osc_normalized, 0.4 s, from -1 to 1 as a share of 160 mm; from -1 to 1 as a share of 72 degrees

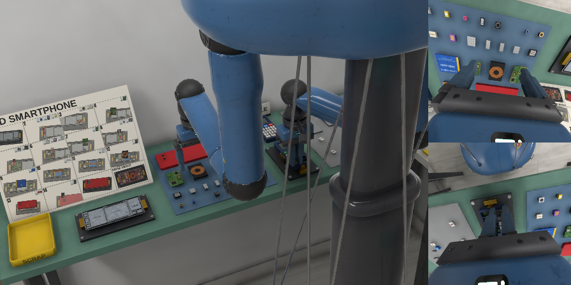R 295 -27 46, 0 0 -100, 0 100 0, 13. L 373 239 82, 0 0 -100, 0 100 0, 94. Base. Camera -842 538 1006, 79 -23 -57, -34 -94 -9

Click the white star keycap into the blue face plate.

[0.000, 0.000, 0.004, 0.001, -0.003, 0.000, 0.39, 0.000, 0.000, 0.000, 0.000, 0.000, 0.000, -1.00, 0.000, 0.000, 0.000]
